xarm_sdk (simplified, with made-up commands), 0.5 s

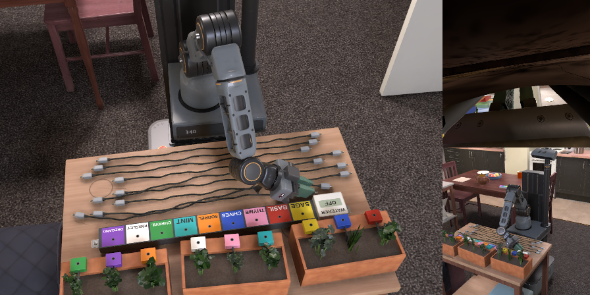R 509 238 786, 8 86 -50, -100 8 -1, 13. Base. Camera 1196 -68 1886, -61 7 -79, 11 99 0
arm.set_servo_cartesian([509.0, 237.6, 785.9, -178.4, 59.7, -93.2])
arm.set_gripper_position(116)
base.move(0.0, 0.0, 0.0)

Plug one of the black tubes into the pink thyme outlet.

arm.set_servo_cartesian([508.1, 230.2, 805.2, -178.3, 59.4, -92.5])
arm.set_gripper_position(0)
